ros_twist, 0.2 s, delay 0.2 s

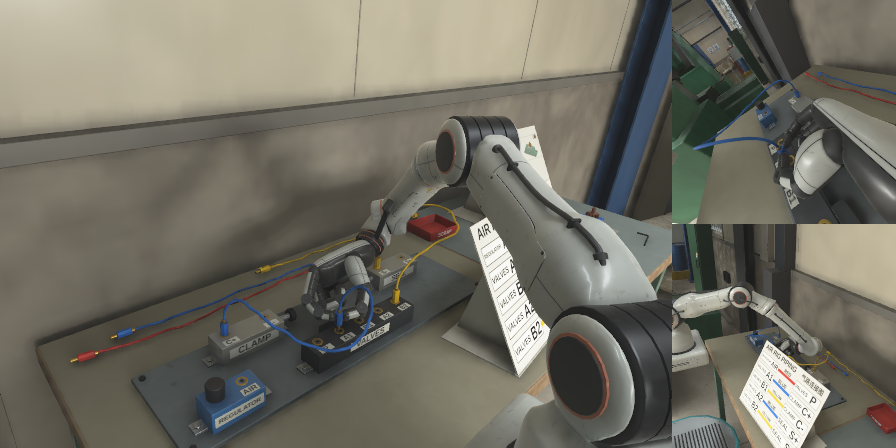R 537 -94 76, -70 51 -49, 63 77 -10, 0, tips 22 51 154, 27 81 156, 8 57 91, -15 61 79, -31 60 72. Base. Camera 3 441 627, 66 -63 -42, -67 -74 5

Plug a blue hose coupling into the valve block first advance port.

twist: {linear: {x: -0.001, y: 0.002, z: -0.004}, angular: {x: 0.00, y: 0.00, z: 0.00}}
gripper: {position: 0.000}
thumb: {thumb_x: 0.000, thumb_y: 0.000, thumb_z: 0.000}
index: {index_x: 0.000, index_y: 0.000, index_z: 0.000}
middle: {middle_x: 0.000, middle_y: 0.000, middle_z: 0.000}
ring: {ring_x: 0.000, ring_y: 0.000, ring_z: 0.000}
little: {little_x: 0.000, little_y: 0.000, little_z: 0.000}
cmd_vel: {linear: {x: 0.000, y: 0.000}, angular: {z: 0.00}}
